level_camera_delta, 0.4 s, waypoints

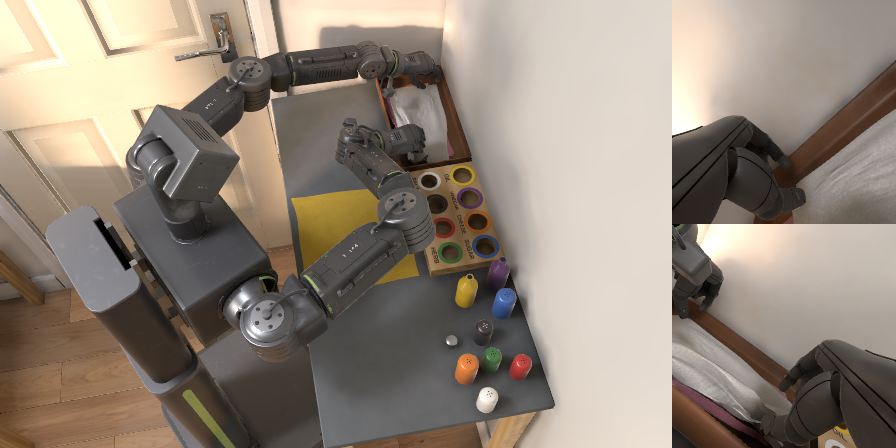R 104 1260 986, 35 89 31, 87 -43 25, 17, tips 13 19 105, 13 60 106, 5 36 62, -8 34 55, -18 33 50. L 156 1274 1189, 35 92 17, -90 38 -22, 14, tips 12 -22 105, 13 -59 106, 6 -36 61, -9 -34 52, -18 -33 48. Base. Camera 1311, -5 85 52, 100 6 0

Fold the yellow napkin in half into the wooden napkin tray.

R473474492497497511499t500500500i500499500m500500500r500500500l501500500 L449462482502499512504t500504500i500499500m499500501r500501503l500500501
